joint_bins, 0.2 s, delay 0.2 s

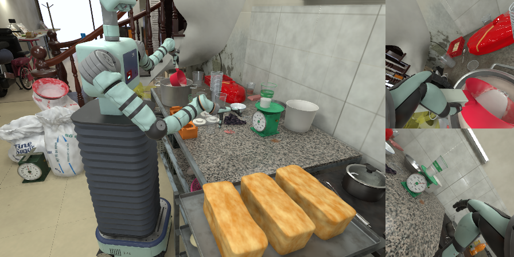R joints 41 12 -47 84 9 -62 60, 564 34 226, 45 6 -89, 82 37 44, 81, tips 13 -23 96, 18 101 97, 3 101 98. L joints -4 59 65 67 52 -100 42, 164 840 331, -1 -1 -100, -27 -96 2, 27, tips 13 -19 105, 17 -57 106, 4 -58 106. Torso joints 372. Base. Camera 430 -1016 731, -5 88 -47, 100 7 3

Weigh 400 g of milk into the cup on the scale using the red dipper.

128 128 128 127 128 129 128 255 128 128 128 128 128 128 128 128 128 124 132 150 117 145 125 120 37 128 128 128 128 128 128 128 128 128 128 128 128 128
